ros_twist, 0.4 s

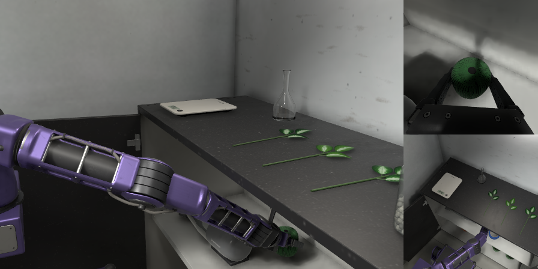R 812 5 57, 75 39 -53, 46 -89 0, 71. Camera 117 -851 712, 41 87 -28, 91 -42 0

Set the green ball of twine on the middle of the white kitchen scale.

twist: {linear: {x: -0.001, y: 0.000, z: 0.003}, angular: {x: 0.02, y: -0.01, z: 0.00}}
gripper: {position: 0.062}
